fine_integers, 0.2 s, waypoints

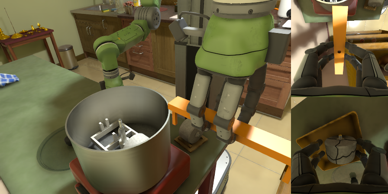R 359 -159 51, 0 0 -100, 46 89 0, 84, tips 18 -51 147, 18 50 146, -18 51 146, -18 -51 147. L 566 330 338, 0 0 -100, -99 13 0, 21, tips 18 18 145, 18 -19 146, -18 -19 146, -18 18 146. Base. Camera 801 393 535, -63 -56 -54, -61 78 -10
35922,-15856,5092,-7394,-30496,8,8444,1834,-5063,14667,1842,4981,14637,-1842,5113,14640,-1842,-5057,14661,56643,33027,33757,20764,-23564,-13,2125,1842,1789,14550,1842,-1937,14590,-1842,-1909,14602,-1842,1824,14608,0,0,0

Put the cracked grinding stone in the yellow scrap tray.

35851,-15845,5041,-7387,-30487,11,8652,1835,-5146,14659,1842,5195,14627,-1842,5033,14640,-1842,-5033,14665,56626,33017,33802,20763,-23564,-10,661,1841,-687,13273,1842,1759,12501,-1842,1830,12510,-1842,-1867,12517,3,-1,-2
